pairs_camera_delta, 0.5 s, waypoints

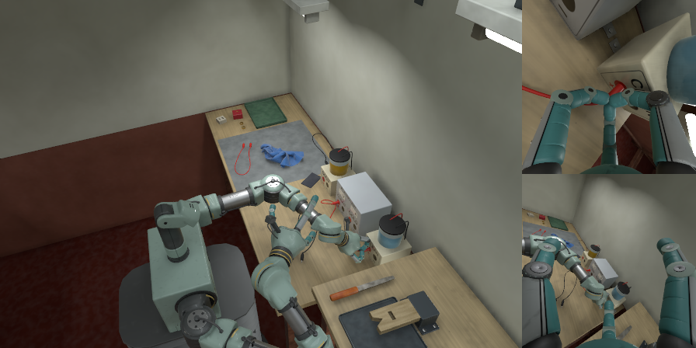R 110 117 1057, 37 -59 72, 93 20 -31, 142, tips 0 -82 147, 71 41 147, -71 41 147. L 406 306 1470, 67 42 61, 69 -66 -30, 3, tips 0 9 131, 9 -3 133, -9 -4 133. Base. Camera 1285, -8 -74 -67

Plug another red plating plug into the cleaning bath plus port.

R: position x=+0 y=+0 z=-1 rotation rx=-0.1 ry=+0.0 rz=+0.0 | L: position x=+0 y=+0 z=+0 grip=+24 thumb thumb_x=+0 thumb_y=+12 thumb_z=+3 index index_x=+11 index_y=-10 index_z=-1 middle middle_x=-9 middle_y=-7 middle_z=-1 | base forward=+0 left=-1 turn_left=+0.0
